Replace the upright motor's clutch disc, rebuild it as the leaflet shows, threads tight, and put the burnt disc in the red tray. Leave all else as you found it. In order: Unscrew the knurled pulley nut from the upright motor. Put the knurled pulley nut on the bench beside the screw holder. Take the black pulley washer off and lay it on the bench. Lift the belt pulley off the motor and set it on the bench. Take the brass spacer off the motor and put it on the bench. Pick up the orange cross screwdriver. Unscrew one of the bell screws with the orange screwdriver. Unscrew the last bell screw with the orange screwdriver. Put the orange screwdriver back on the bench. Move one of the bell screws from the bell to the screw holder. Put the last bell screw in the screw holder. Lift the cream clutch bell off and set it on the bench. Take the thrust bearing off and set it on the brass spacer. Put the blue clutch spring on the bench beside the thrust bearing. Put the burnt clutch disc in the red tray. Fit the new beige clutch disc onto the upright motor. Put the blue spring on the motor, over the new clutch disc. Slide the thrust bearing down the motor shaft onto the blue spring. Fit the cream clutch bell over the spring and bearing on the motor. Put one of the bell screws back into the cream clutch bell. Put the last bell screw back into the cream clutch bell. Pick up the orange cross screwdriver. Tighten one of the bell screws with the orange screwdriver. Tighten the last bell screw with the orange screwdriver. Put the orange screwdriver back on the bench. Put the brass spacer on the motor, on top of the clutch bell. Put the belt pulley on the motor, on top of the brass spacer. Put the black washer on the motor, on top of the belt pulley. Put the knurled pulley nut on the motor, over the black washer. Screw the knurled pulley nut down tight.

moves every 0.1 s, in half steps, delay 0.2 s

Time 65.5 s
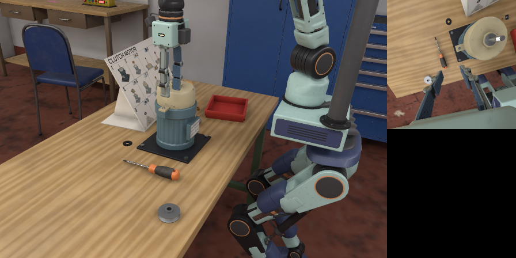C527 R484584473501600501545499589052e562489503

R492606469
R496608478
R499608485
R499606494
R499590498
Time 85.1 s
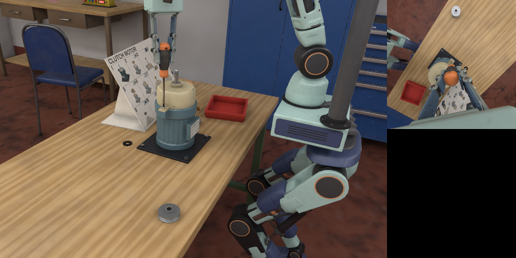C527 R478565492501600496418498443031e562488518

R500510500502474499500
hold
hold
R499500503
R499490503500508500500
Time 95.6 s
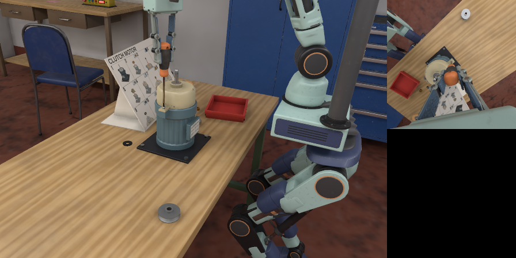C527 R478565492502600496431498428030e561488520

R499510503500494500500
R499510503
hold
R500500500
R500490500502506499500
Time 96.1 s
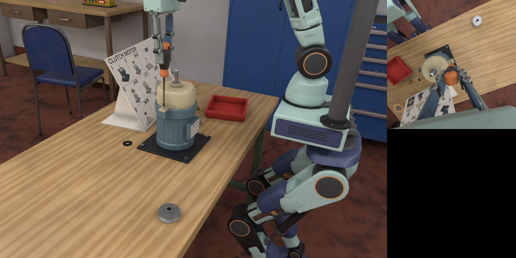C527 R478565492502600497446498416030e560489521

R500488500500546500500
R501492502500588500500
R501498502500610500500
R500500500500612500500
R500500500502614499500
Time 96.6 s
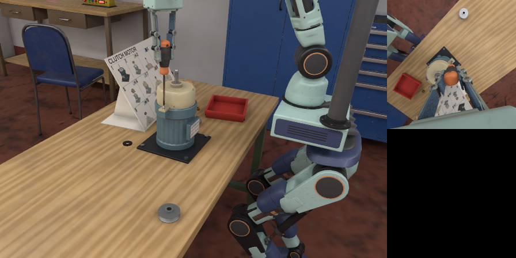C527 R478563492501600496415499447030e561488520

R500500500502614499500
R500500500500614500500
R502498499500612500500
R502498499500612500500
R500500500500614500500
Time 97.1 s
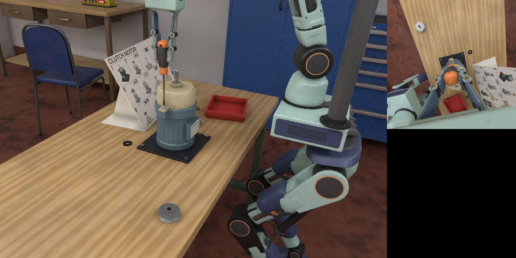C527 R478563492497600497413499549030e564487517

R500502500500614500500
R500500500500616500500
R500500500500614500500
R500500500500614500500
R499500498500614500500
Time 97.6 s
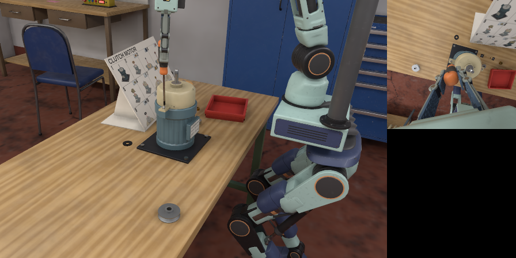C527 R478563492496600501501499600030e566486514

R499500498500614500500
R500500500500614500500
R500500500500614500500
R500500500500614500500e492506479
R500500500500614500500
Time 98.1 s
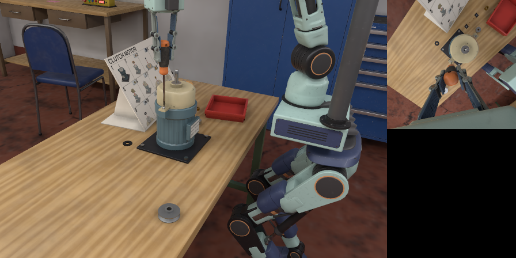C527 R478563492499600504589499546030e564487511

R499498498502614499500
R498500501502606499500
R500512500500566500500
R500520500501516502500
R501514502501458502500
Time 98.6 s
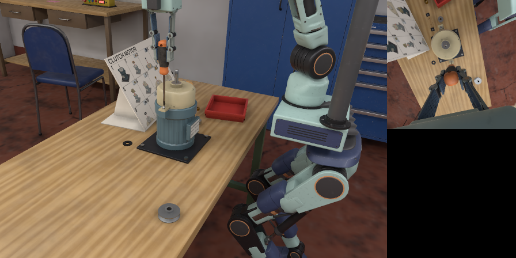C527 R478563492503600503587499451030e562489506

R500510500500410500500
R500510500499390498500
R500510500501384497500
R500510500499384498500
R501510502499384498500
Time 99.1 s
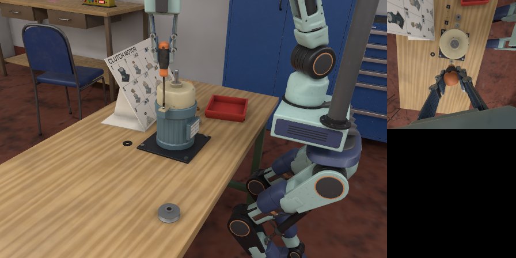C527 R478565492500600504600500509030e563488508

R501510502499382498500
R500510500501382497500
R500510500502382499500
R501510502502384499500
R501510502501384497500
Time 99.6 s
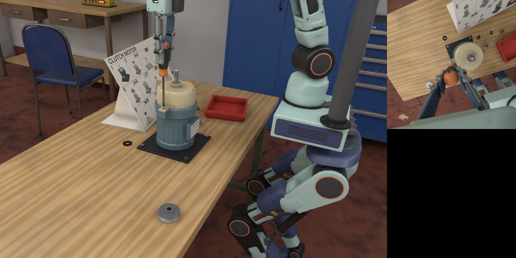C527 R478564492496600502539499592030e565487511

R501510502501384497500
R501510502502382499500
R501510502502382499500
R499510503502384499500
R499510503502384499500
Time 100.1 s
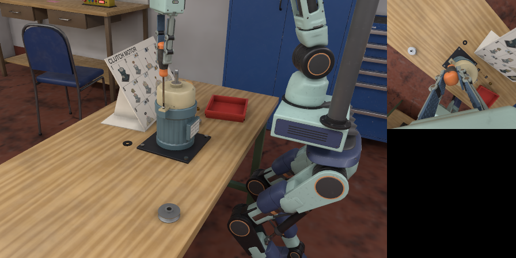C527 R478564492495600498438499578030e566486515

R498510501502382499500
R498510501502382499500
R500510500502382499500
R501510502503386501500
R501510502500386500500
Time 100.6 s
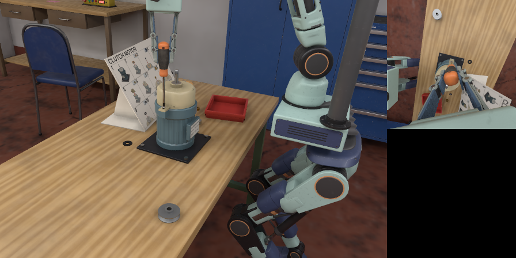C527 R478564492499600495402499482030e563487518

R499510503500392500500
R498510501502432499500
hold
R499510503500494500500
R499510503
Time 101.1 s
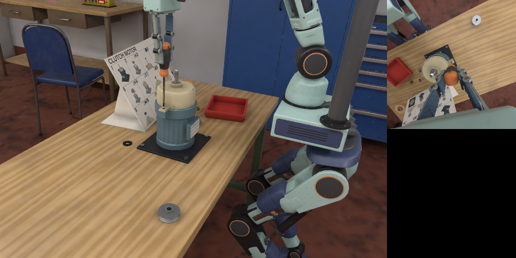C527 R478564492502600497446499416030e560489521

hold
R500508500
R500500500
R498490501502506499500
R498488501502546499500
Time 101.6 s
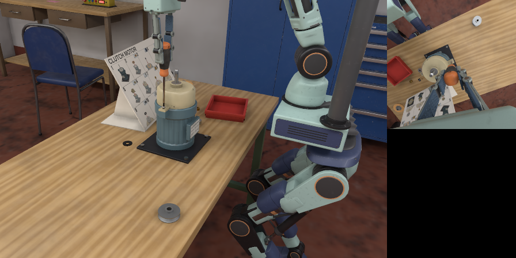C527 R478564492502600497446498416030e560489521

R501492502500588500500
R503498501500608500500
R500500500500612500500
R500500500500614500500
R502500499500614500500
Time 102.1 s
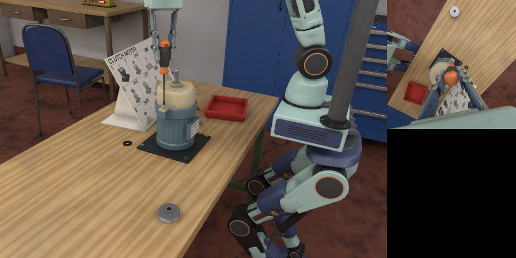C527 R478563492500600496406499466030e562488519

R502500499502614499500
R500498500502614499500
R500500500500614500500
R500500500500614500500
R500500500500614500500
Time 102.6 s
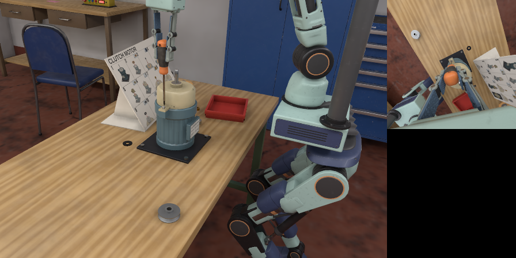C527 R478563492497600498425499566030e565487516

R500500500500614500500
R500500500500614500500
R499500498500614500500
R499500498500614500500
R502500499500614500500
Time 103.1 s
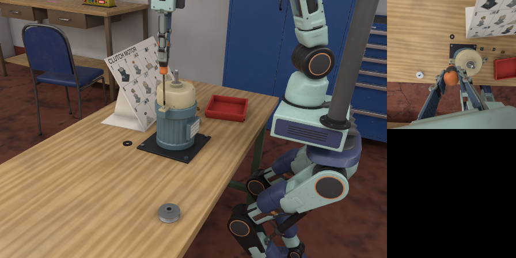C527 R478563492496600502523499597030e565487513

R500500500500612500500
R500500500500612500500
R500500500500614500500
R500498500500614500500
R498498501502614499500
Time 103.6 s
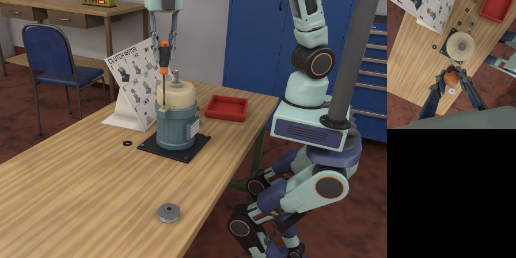C527 R478563492500600504596499527030e564488510

R498502501502604499500
R499512498500566500500
R502518499501516502500
R502514499500456500500
R500510500500410500500
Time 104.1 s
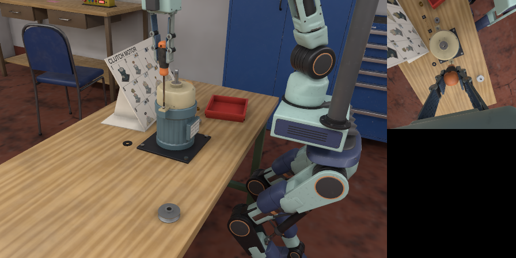C527 R478564492503600503585499447031e561489507

R500510500499390498500
R500510500499384498500
R500510500499384498500
R501510502499384498500
R501510502499382498500
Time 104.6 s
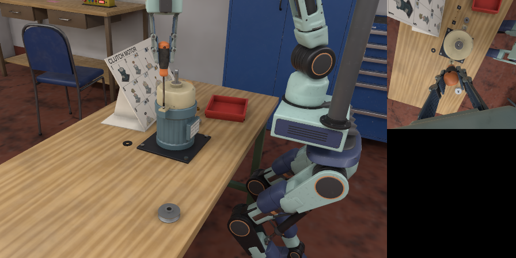C527 R478564492499600504595500530030e563488510

R500510500501384497500
R500510500501384497500
R503510501501382497500e504496505
R503510501500384500500
R503510501502384499500
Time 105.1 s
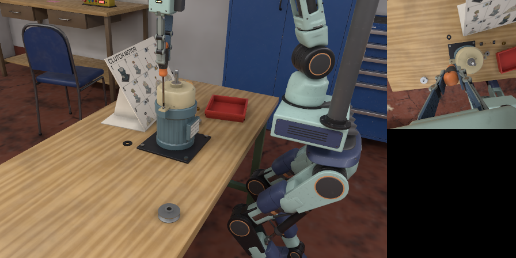C527 R478564492496600502519499598030e565487513

R498510501501384497500
R499510503501382497500
R501510502502382499500
R501510502502382499500
R498510501502382499500
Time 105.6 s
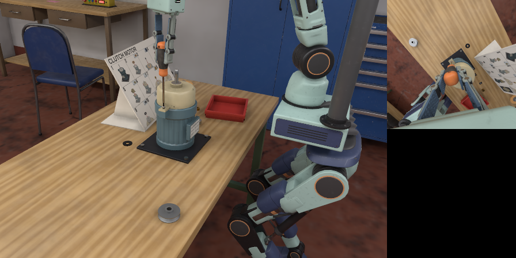C527 R478564492496600497423499564030e565486516

R499510503502384499500
R501510502502384499500
R501510502502384499500
R498510501502382499500
R499510503502394499500
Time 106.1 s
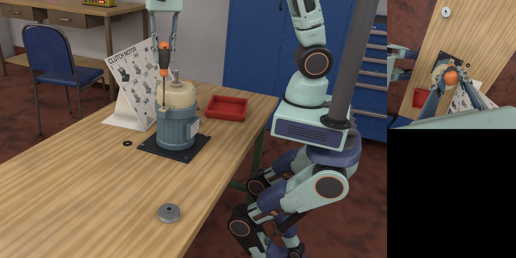C527 R478564492500600495407498462030e562487519

R499510503500434500500
R501510502500474500500
hold
hold
R498500501
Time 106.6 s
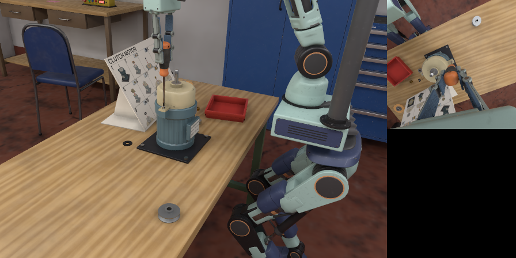C527 R478564492503600496446498416030e559489521

R498490501500506500500
R501488502500544500500
R503492501503588501500
R500498500502608499500
R499500498500614500500
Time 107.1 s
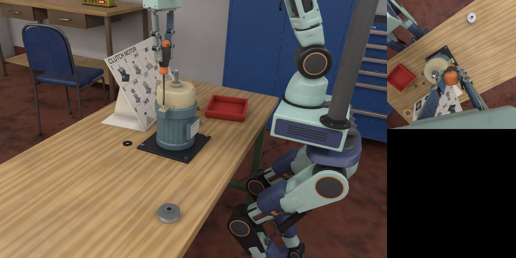C527 R478563493502600496428499430030e560488520

R501500502500614500500
R503498501500614500500
R500500500500614500500
R500500500500612500500
R500500500500612500500
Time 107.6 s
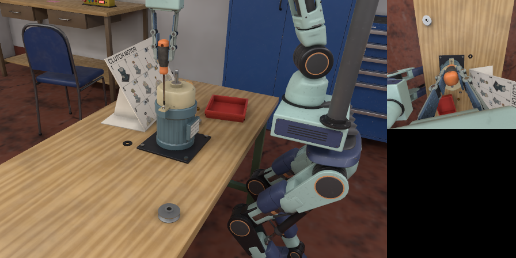C527 R478563492498600496405499530030e564487517

R500500500500614500500
R500500500502614499500
R502500499500614500500
R501500497500612500500
R500498500500614500500
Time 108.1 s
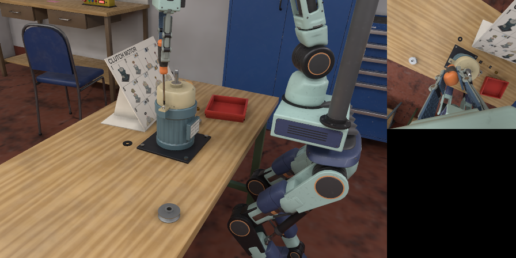C527 R478563492496600501480498598030e566486514

R500500500500616500500
R500500500500614500500
R499500498500614500500
R499500498500614500500
R500500500500614500500
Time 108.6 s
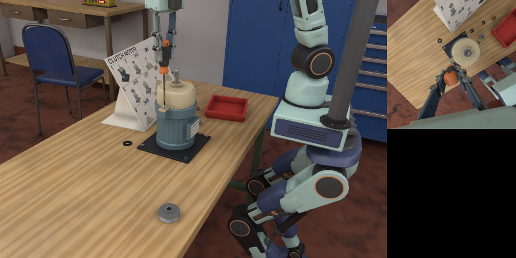C527 R478563492498600504577499564030e564487511

R500498500501614502500
R500500500501614502500
R500502500500606500500
R500510500500564500500
R498518501500516500500
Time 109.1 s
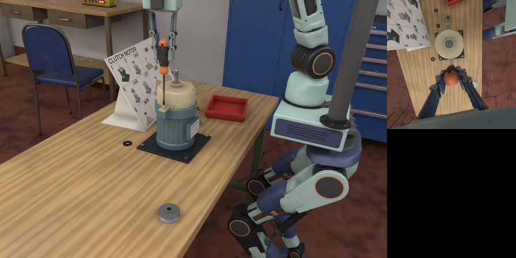C527 R478563492502600503593499464030e562488508

R500514500500458500500
R500510500500412500500
R500510500500390500500
R500510500499384498500
R500510500501384497500
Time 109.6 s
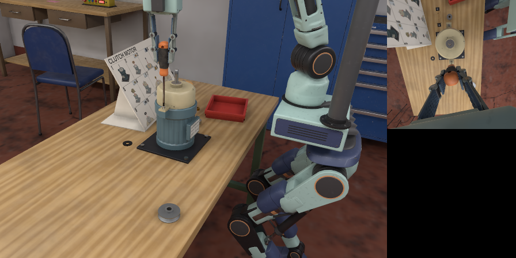C527 R478564492501600504599500487030e562488508

R500510500502384499500
R501510502499384498500
R501510502499386498500
R501510502501386497500
R500510500502384499500
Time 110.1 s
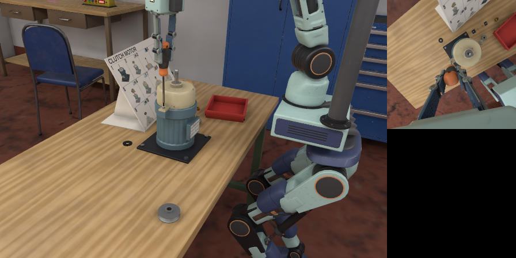C527 R478564492497600503559500581030e565487512

R501510502501384497500
R501510502501386497500
R501510502502384499500
R501510502502386499500
R501510502502384499500
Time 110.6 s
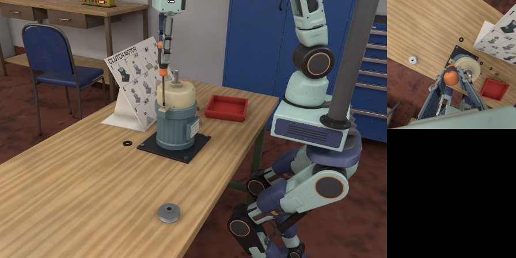C527 R478564492495600499458499591030e566486515

R498510501502384499500e488506503
R498510501502384499500
R498510501502384499500
R501510502502384499500
R501510502502384499500
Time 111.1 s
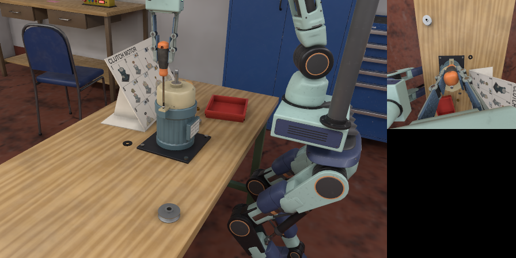C527 R478564492498600496400498507030e564487517

R500510500502384499500
R498510501502386499500
R498510501500386500500
R499510503500392500500
R500510500500432500500
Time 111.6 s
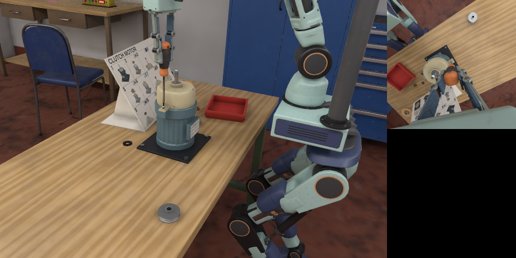C527 R478564492502600497445499417030e560489520

R500510500
hold
hold
R498494501
R498472501
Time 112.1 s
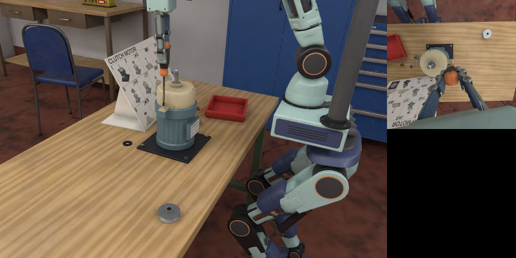C527 R478564492503600498481499402030e558489522

R502432504500510500500
R505404506500528500500
R506400513500558500500
R508412521502588499500
R511434523502606499500
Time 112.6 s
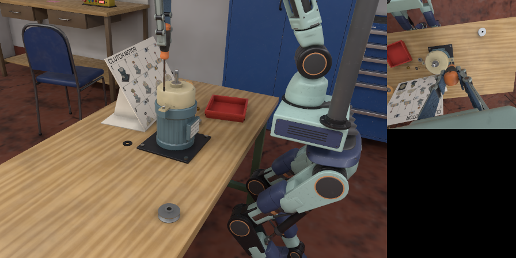C527 R478549493503600497466498406030e559489521

R512456525500612500500
R512476525500612500500
R510486526500614500500
R509494524500616500500
R512498525499614498500
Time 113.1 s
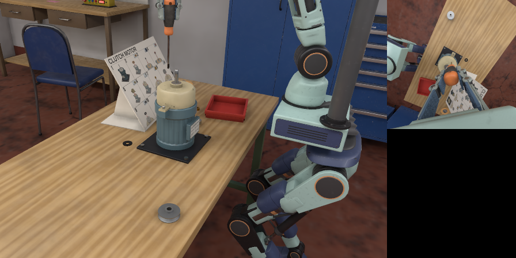C527 R481535500499600496402498479030e564487520

R513500527501614497500
R512502525502614499500
R512502525502614499500
R512502525500614500500
R510502526500614500500
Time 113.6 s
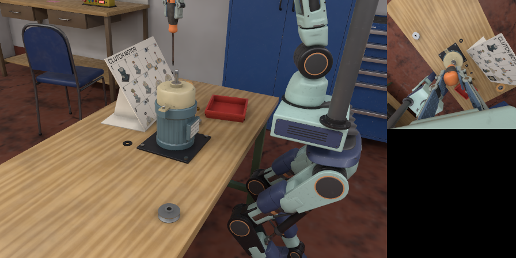C527 R484535507496600499435499576030e571484519

R512502525500614500500
R513502527500616500500
R513502527500614500500
R512502525502614499500
R512502525502616499500
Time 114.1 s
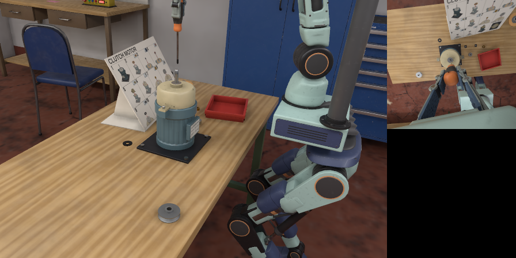C527 R488535514496600502536499593030e576483519

R512502525500616500500
R513502527500616500500
R512502525500616500500
R511504523502614499500
R512506525502614499500
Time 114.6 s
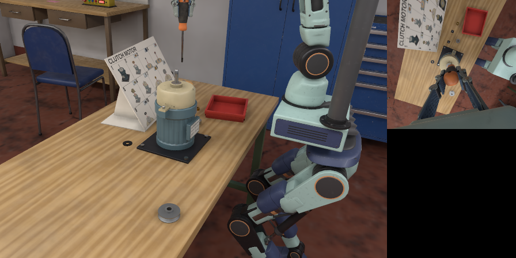C527 R491536521501600504599499511030e577483519

R512512525500614500500
R512526525501614502500
R512544525501612502500
R511568519500590500500
R507584514500564500500
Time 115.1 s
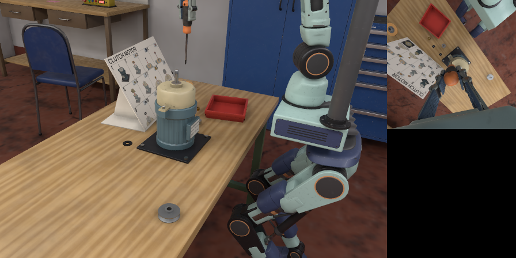C527 R494541528504600501557499418030e578483520

R503572507502534499500
R501548502502512499500
R500522500
R500506500
hold
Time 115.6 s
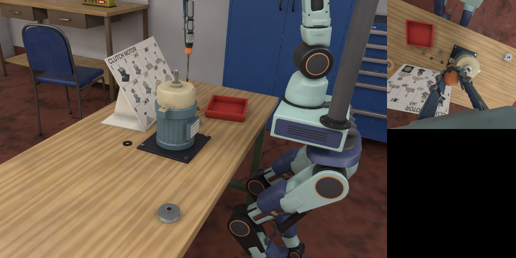C527 R495558531504600500519499402030e579482520

hold
R500520500
R500540500499500498500
R500542500
R500530500500492500500
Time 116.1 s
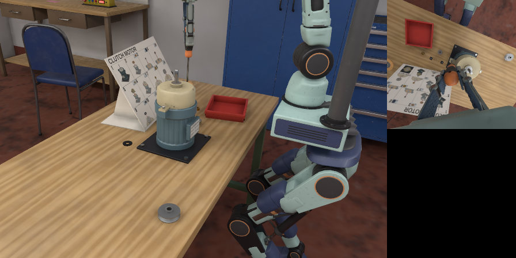C527 R495561531504600500520499402030e579482520

R500514500498452501500
R499512498500410500500
R499512498500390500500
R502512499500384500500
R500512500497384499500
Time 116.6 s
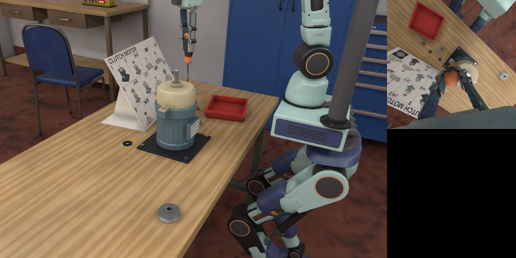C527 R495565530504600502560499420030e578483520

R500512500499382498500
R502512499499382498500
R502512499500384500500
R502512499499382498500
R500512500499382498500
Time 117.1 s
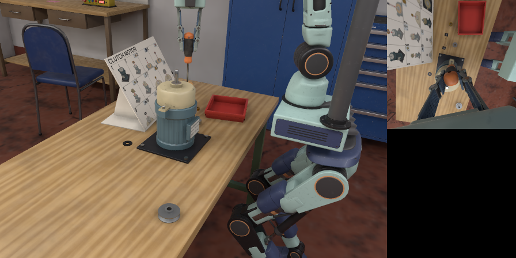C527 R496565530500600505599499516030e581482520

R501512502499384498500
R501512502499382498500
R501512502500382500500
R500512500502384499500
R500512500502384499500
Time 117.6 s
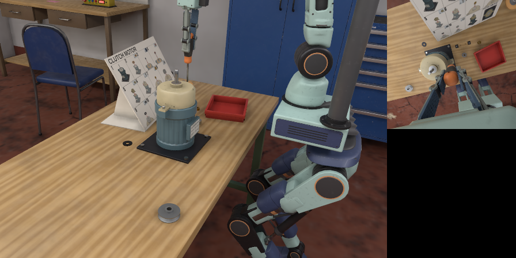C527 R496565531495600503532499595030e585481520

R498512501502382499500
R499512503500382500500
R499512503500384500500
R498512501500384500500
R497512499502384499500
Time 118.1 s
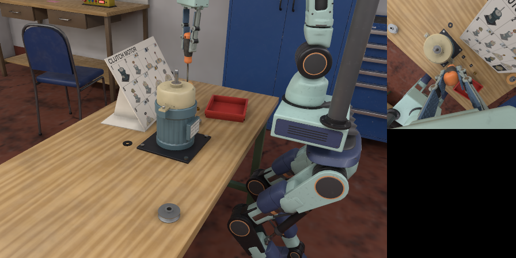C527 R496565531495600497431499572030e585481521

R497512499502384499500
R498512501500382500500
R498512501498382501500
R500512500498392501500
R500510500500432500500
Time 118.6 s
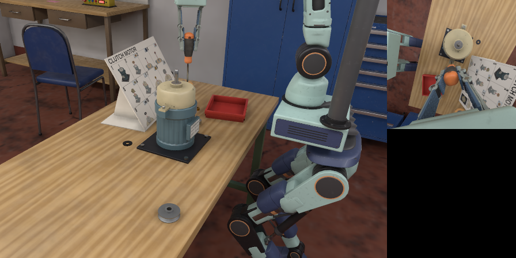C527 R496565531500600495404499473030e581482522

hold
R500510500500496500500
hold
R500508500
R500498500
R500488500500508500500
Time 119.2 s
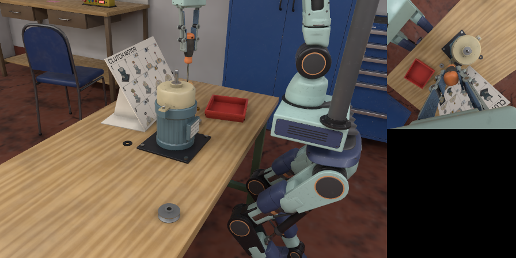C527 R496565531502600496422499437030e580482522

R500486500500546500500
R500492500500588500500
R500500500500608500500
R502500499500614500500
R502500499500614500500
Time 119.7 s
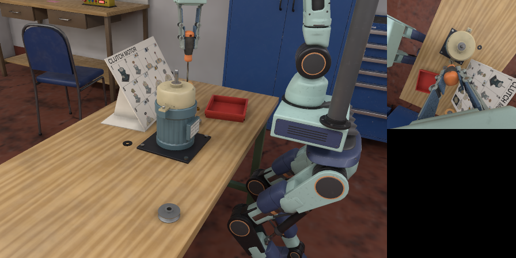C527 R495564531500600495403499476030e581482522

R500500500502614499500
R500500500502614499500
R500500500500612500500
R502500499500614500500
R502500499500616500500
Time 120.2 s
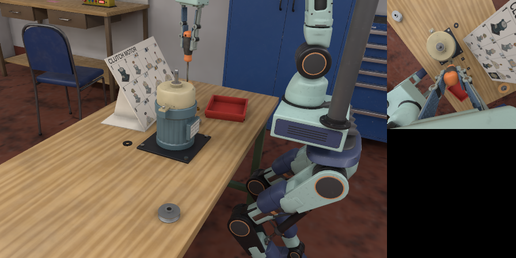C527 R496564531496600498432498574030e585481521

R499498498500616500500
R499498498500614500500
R500500500500612500500
R500500500500614500500
R500500500500614500500
